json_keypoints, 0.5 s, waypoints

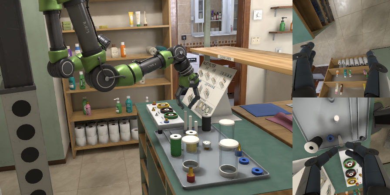R 543 -205 998, -11 4 -99, -92 37 12, 18, tips 0 -17 144, 12 18 146, -12 17 146. L 344 461 1051, 17 10 -98, -78 62 -7, 126, tips 0 75 145, 12 -74 147, -12 -74 147. Base. Camera -97 -1131 1345, 42 87 -26, 90 -44 -5
{"right": {"points": [555.7, -210.1, 1117.0, 560.2, -211.7, 995.7, 525.4, -197.9, 1000.0], "thumb": [0.0, -17.0, 144.2], "index": [11.5, 18.5, 145.7], "middle": [-11.5, 17.2, 146.0]}, "left": {"points": [324.4, 449.0, 1169.0, 287.1, 506.2, 1046.2, 401.6, 415.9, 1056.3], "thumb": [0.0, 75.2, 145.4], "index": [11.5, -74.1, 146.5], "middle": [-11.5, -74.1, 146.5]}, "base": [0.0, 0.0, 0.000]}

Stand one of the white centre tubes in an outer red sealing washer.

{"right": {"points": [555.7, -213.2, 1112.3, 561.2, -214.9, 990.7, 523.0, -200.3, 995.7], "thumb": [0.0, -20.0, 145.2], "index": [11.5, 18.5, 146.7], "middle": [-11.5, 18.7, 147.0]}, "left": {"points": [324.4, 449.0, 1169.0, 287.1, 506.2, 1046.2, 401.5, 416.0, 1056.3]}}
